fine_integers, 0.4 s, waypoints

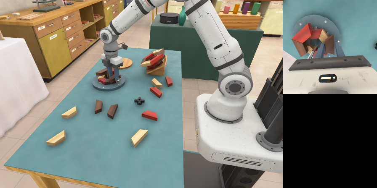R 609 -109 54, 0 0 -100, -87 49 0, 36. Base. Camera 313 629 513, 16 -79 -59, -98 -19 0
60942,-10932,5435,15897,-27086,76,3588,0,0,0

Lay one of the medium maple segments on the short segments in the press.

61417,-9812,7955,15906,-27085,78,3588,-2,1,1
